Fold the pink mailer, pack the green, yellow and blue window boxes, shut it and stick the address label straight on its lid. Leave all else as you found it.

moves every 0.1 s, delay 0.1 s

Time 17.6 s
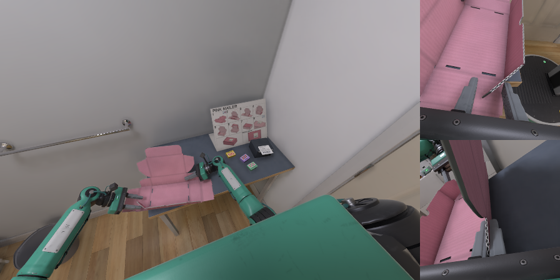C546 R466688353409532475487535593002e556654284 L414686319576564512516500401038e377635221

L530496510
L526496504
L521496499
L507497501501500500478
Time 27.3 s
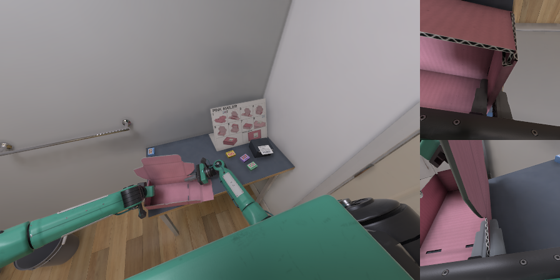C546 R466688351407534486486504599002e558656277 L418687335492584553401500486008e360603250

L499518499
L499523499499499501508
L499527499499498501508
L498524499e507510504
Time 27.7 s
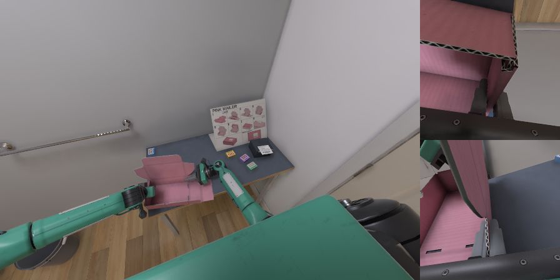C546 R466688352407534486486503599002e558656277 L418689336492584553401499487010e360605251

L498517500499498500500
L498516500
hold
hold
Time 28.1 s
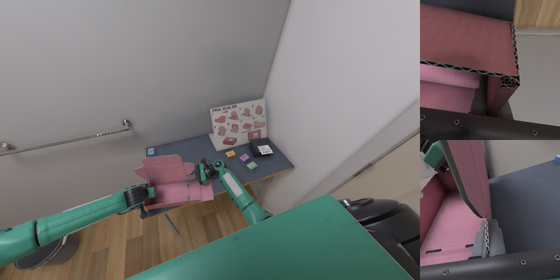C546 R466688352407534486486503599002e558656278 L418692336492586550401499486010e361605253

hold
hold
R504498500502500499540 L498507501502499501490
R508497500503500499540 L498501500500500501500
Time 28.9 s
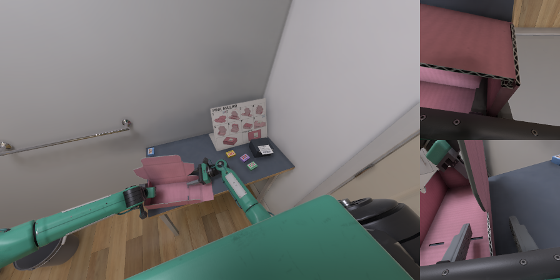C546 R470686351408536487487501599069e562656275 L418691335492586550401499486009e361604251

R526464484478499494500e517497503 L500471500
R521459479477499493500e516498502 L500468500
R512462472480498494500 L501470499
R503468468485498496500 L501475499
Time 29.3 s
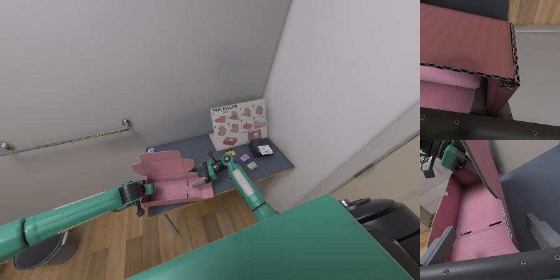C546 R479673345411539476487530595109e569656274 L417681335492586550401498486009e358600251

R495481468491499497500 L500485499
R490493471499499499500
R492505478512499502500e500503479
R496511487523500505500e504503474
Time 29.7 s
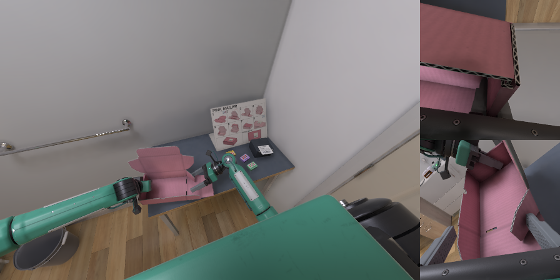C546 R478664333413540470488543590110e572657269 L417674335492586550401499487009e356597250

R500513494529501506500e508502473
R502512498528500506487e508500477
R502508504518500504500
R500502511507500502465 L501499500
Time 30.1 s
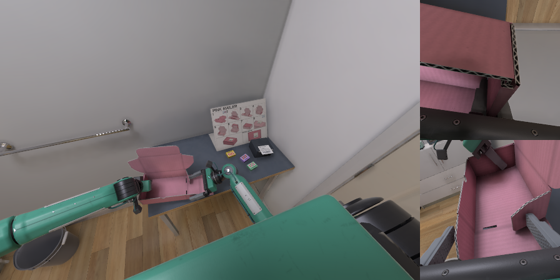C546 R477670329410542485487506599106e574657258 L417674335492586550401499486009e357597251

R498499513501500501500
R497499513499500502479
R494499509
R491499505
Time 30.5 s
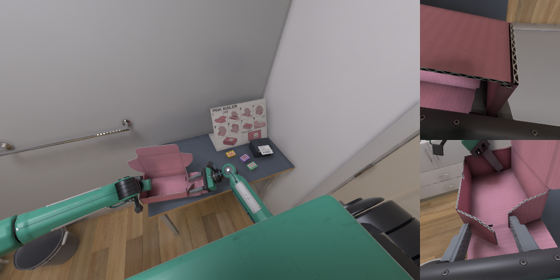C546 R476670334409540487486500599055e573657260 L417674336490586550401498483009e357597251

R484499499500500501500
R477500497500500502509
R475500496e480502501
R477499496500501500534e481502501
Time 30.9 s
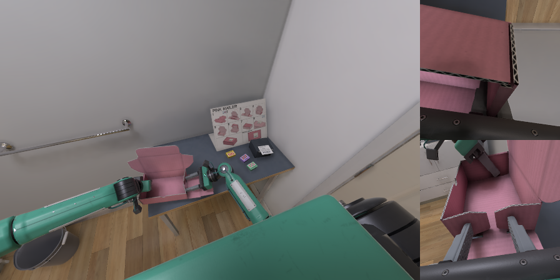C546 R470670335409538487486500599061e569658263 L417674335492586550401498486009e357597251

R485498496e487501501
R497499498500500500503
R514500501
R530500504500500499490
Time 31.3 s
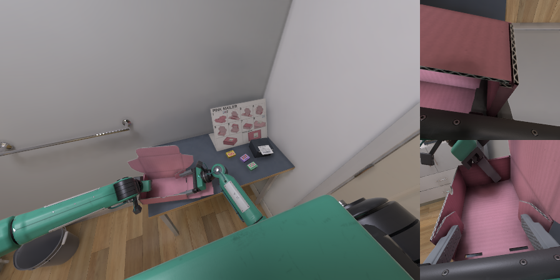C546 R464670334409538488487500599093e565658262 L418674335492586550401499487009e357597251

R542500505500500498478e526498500
R548500505501500497460e529496499
R551500505501500495473e532495500
R551500506501500494467e533493502
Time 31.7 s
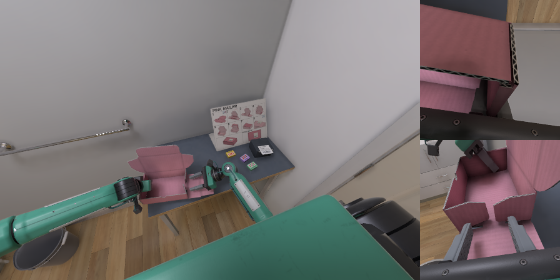C546 R479671336410541488487500599044e575657261 L417674335492586550401499486009e357597251

R551502506501500492500e532492503
R549504506501500491483e531491504
R546508506501500492500e528491503
R541512505501500493500e524491502
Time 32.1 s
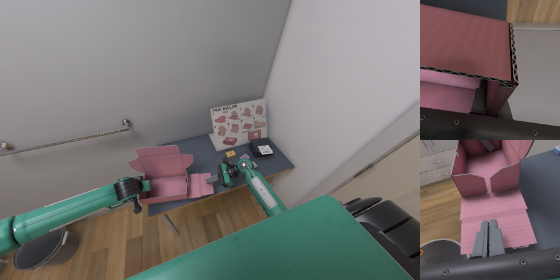C546 R501671339415551489487500599000e589654262 L417674335492586550401499486009e356597251

R525509502e514495501
R509503500e504498502
R501500499e499500502
hold
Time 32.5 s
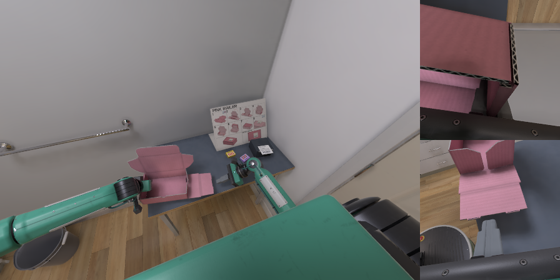C546 R512675340418556489487500599000e596651261 L417674335492586550401498486009e356597251

hold
hold
L501499498
R499499498
hold
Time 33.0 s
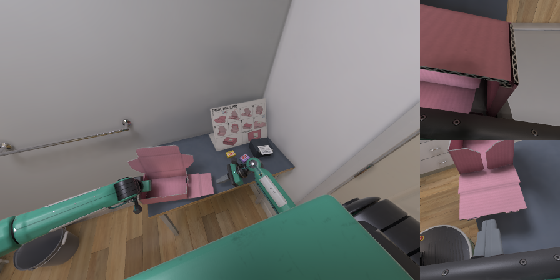C546 R512675340418556489487500599000e596651261 L417674335492586550401499486009e356597251

hold
hold
R498516499500499500500
R492529498
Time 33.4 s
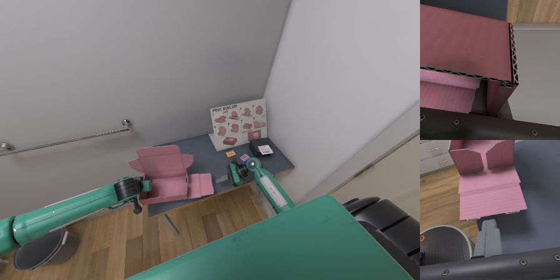C546 R512675340418556489487500599000e596651261 L417674335492586550401499486009e356597251

R476522496500499500500e481507502
R464504494e476508504 L500500499
R472488495503498498500e485504507 L500505499
R487479497506496495500 L501510499
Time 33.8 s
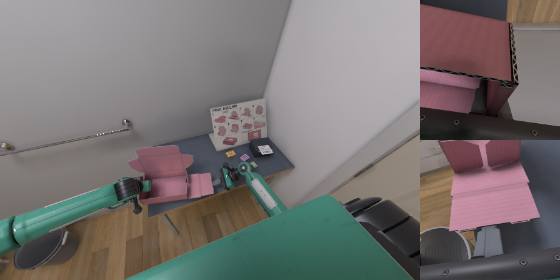C546 R501682338418557488485500599000e589654262 L417675335491586550401498486009e356597251

R494474498513491491500 L503514499
R493472498520485486500 L503517499
R485472498527480480500e501492541 L501519499e506508503
R477475497532476476510e490491548 L499520499e506508504
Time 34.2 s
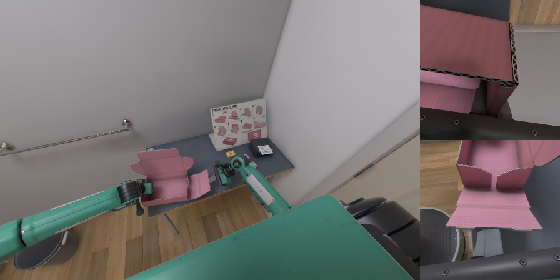C546 R497672338431572490468482593000e591652269 L418681335493586550401500486009e358600250

R470485496534474475508e480492549 L499519499500499502500e507509504
R466495496534474474531e473492546 L500517499e507509504
R468504496534475474500e470492540 L501512499
R472507496534475475540e472489537 L501508499
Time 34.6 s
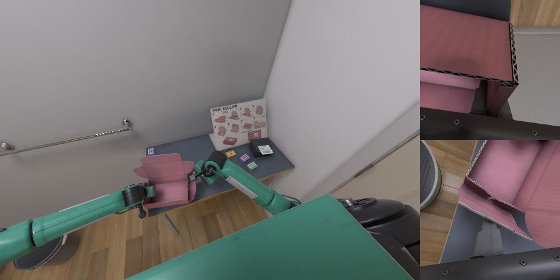C546 R484667337464592512427464558008e584649289 L418689335491586550401498486009e360603251

R478508498528478479534e484477550 L501505499
R484508501523482483500e491457570 L501502499
R489510504520484485516e487442579
R491513506519484485500e475435574
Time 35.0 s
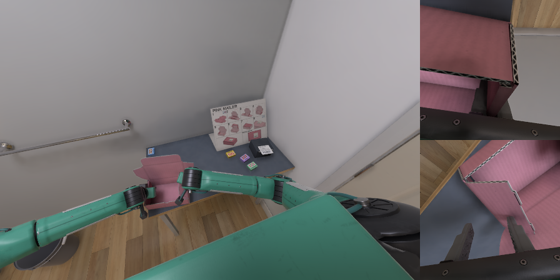C546 R475671337484589542405474519063e576638311 L417692335491586550401499485009e361605252

R491514509520483484500e460433564
R493518511518485485495e453440547 L501499499
R495524511515488488500e453453530
R499528509510492491483e462470516
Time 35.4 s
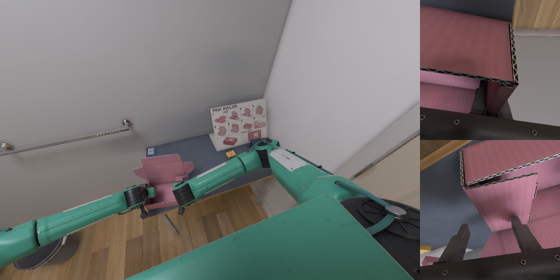C546 R471677342491577564400495492064e562612337 L418692335491586550401499484009e361605252

R501526506e475488505
R502520502500500498481e488498500
R501513500e494502498
R501507499499500500471e497502499
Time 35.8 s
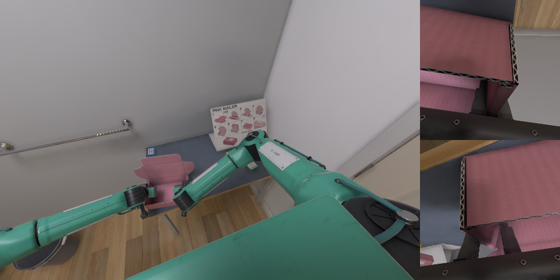C546 R470686344491572569401501486029e550604341 L418692335491586550401499485009e362605252

R503503498
R504502499
R500501499
R500500499
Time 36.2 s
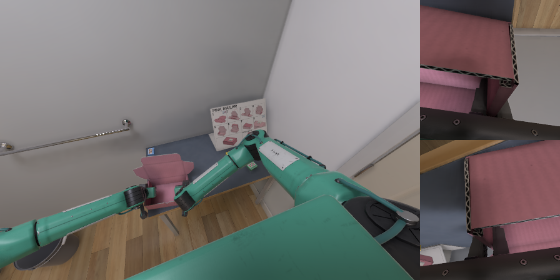C546 R471686345490572569401500486008e550603342 L417692335491586549401499485009e361605252

hold
hold
R501508498499501500508
R501516498e493504497
R501521498499501500508e490504496
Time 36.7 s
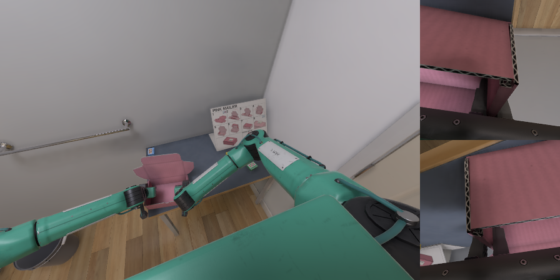C546 R471686345491572569401501486009e550603342 L417692335491586549401499485009e361605252

R501524498499501499508e491507495
R501522499e493509495
R501517500e494509495
R501516500e494510494
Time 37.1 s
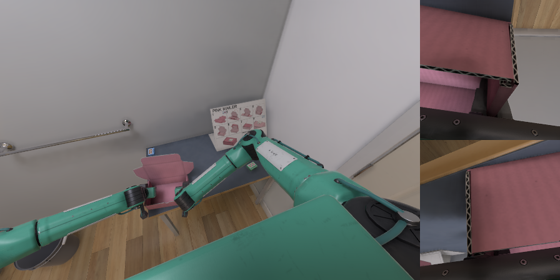C546 R470690345491574566401501485010e548603343 L417692335491586549401499484009e361605253

hold
hold
R501507501502501500500 L502499501500500501500
R502501501501500499500
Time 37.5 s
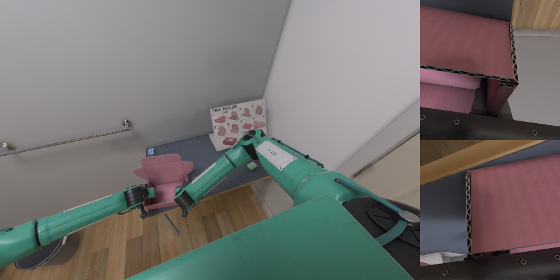C546 R470691345491575566401501485009e547603343 L417692335491586549401499484009e361605253

R508497504501499499500 L508497502500498502500
R515494508501498500500 L517495503500497502500
R526494513501496500500 L528494505500495501500
R534495516501495500500e526477511 L537495507499494501500
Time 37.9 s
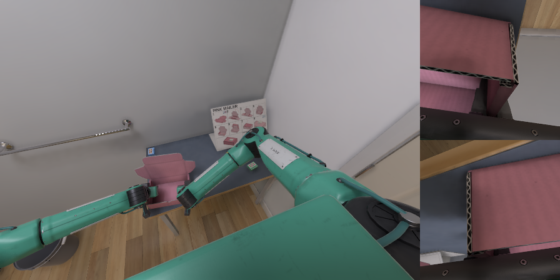C546 R474690346490575565401501483009e552600343 L421691335490586550402498482009e364606253

R539498519501495500500e514461515 L543498509499494501500
R537501519501494500500e491446517 L542501509499494501500
R528503515501496499500e473451512 L532504507499495500500
R517503509501498499520e467464506 L520504504499497500521
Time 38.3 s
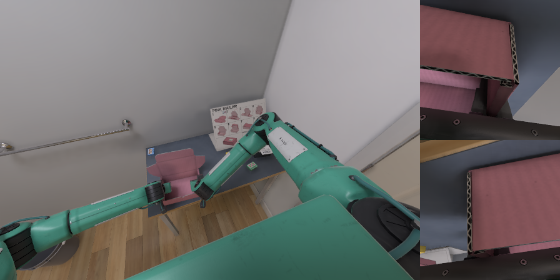C546 R489689354483575564403500474009e557584349 L436690339485586549404498474009e373614262

R507501503e474482501 L509502501
R503501500
L500501499
hold
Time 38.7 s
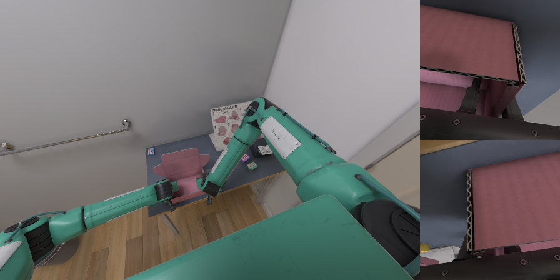C546 R494690357482575564404501472029e549574351 L442692341483586548404498471030e379616266

L500500500500500500500
L500500500
hold
hold
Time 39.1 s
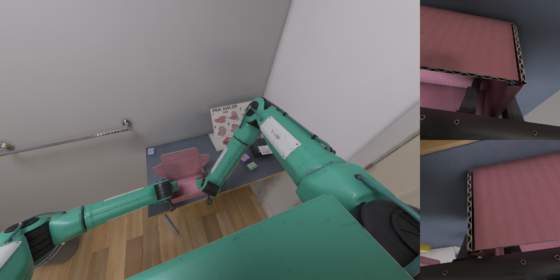C546 R493690357483575564404502473029e549574351 L442692340484587547404498471030e379616266

R500484499e515496502 L500480500e495491504
R500466499e531491504 L500461500e490482506
R500456499e537489503 L500451500e488479507
R502458499498502502500e540491501 L498454497499499498500
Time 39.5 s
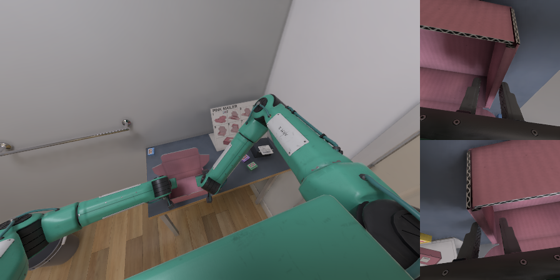C546 R494681356483575564404502473029e555572351 L442682340484586547404498471030e377612266

R509471499485511512500e555492497 L486466490494497488500
R516483501472522523500 L473479484489495476500
R520489500465528528500e584502482 L466485482488492469500
R520489500464529530500e581506475 L465487483490490468500
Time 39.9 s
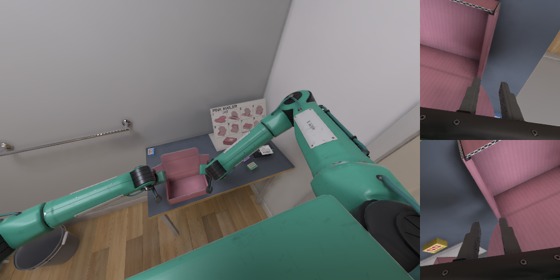C546 R499670357475587542404471504029e588568348 L433668335507593536410521463030e361601255

R521489501464530531500 L463489485492487468500
R521490502465530530500 L462491489494485468505
R518493504470527526500 L465494493496485472500
R514495504475523521500 L471496496497486478500
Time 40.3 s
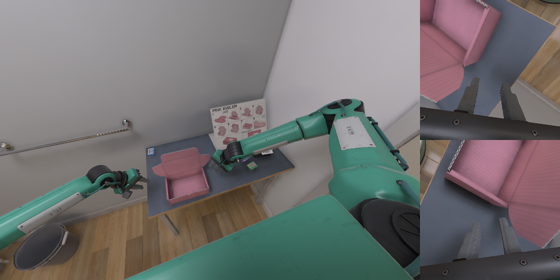C546 R507666358452586516432452555029e609568339 L418664331538587532432549445035e352597239

R513496504478521518500e520498487 L475497499498486480504
R514496506478521518500e524515480 L476497504499486480500
R514497505477522519500e530530471 L477497509500485481500
R515497506477524519506e529536467 L479497514501484481504
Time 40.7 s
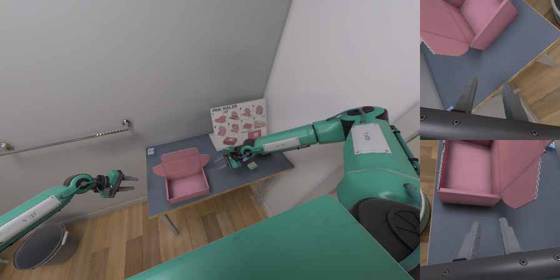C546 R513664360433574508467461586029e621570331 L408663332555574540462564433039e349596227

R515497508475526520500e526535466 L481498520502482479500
R515498509474528521507 L483499526502481477505
R514498512472531522500 L487499531503479476500
R513498515470534523500 L489499535503476475500
